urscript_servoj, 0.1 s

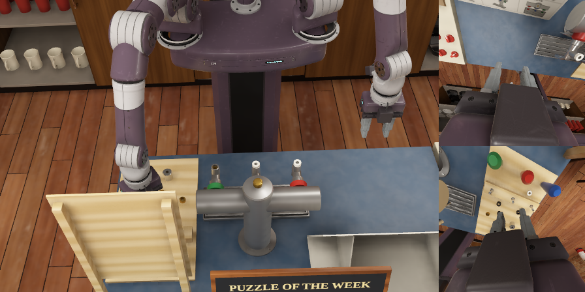R joints 12 53 18 85 0 25 -46, 481 -280 191, -1 0 -100, 55 -83 -1, 33. L joints 23 16 28 113 0 24 -24, 353 315 318, -1 0 -100, -1 -100 0, 44. Torso joints 839. Base. Camera 1235 -33 1326, -64 -4 -76, 0 100 -5
servoj([0.2160, 0.9188, 0.3185, 1.4769, 0.0052, 0.4365, -0.8078]) # right
rq_move(165) # right
servoj([0.4068, 0.2782, 0.4807, 1.9735, -0.0081, 0.4122, -0.4112]) # left
rq_move(136) # left
set_torso([0.839])
set_base([0.000, 0.000, 0.0000])

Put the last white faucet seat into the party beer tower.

servoj([0.2684, 1.0701, 0.3102, 1.3445, -0.0117, 0.4110, -0.6528]) # right
servoj([0.4067, 0.2788, 0.4807, 1.9731, -0.0099, 0.4127, -0.4094]) # left
set_base([0.000, 0.000, 0.0004])
